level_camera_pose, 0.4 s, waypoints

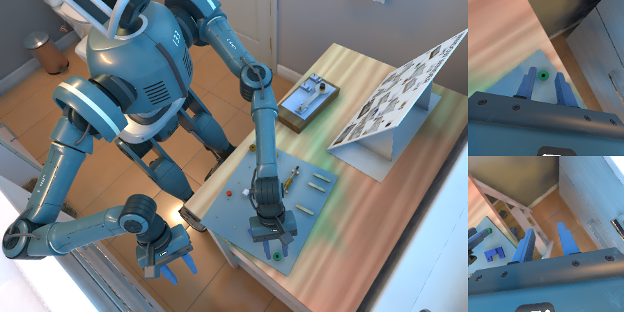R -208 734 126, 23 89 -39, -90 4 -44, 41. L 14 839 192, 6 88 -47, -99 -1 -14, 34. Base. Camera 894, -10 86 51, 99 12 0
R448684282523589461410504456041 L504710298506588453401499486034 B500500500

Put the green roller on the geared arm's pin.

L504717298
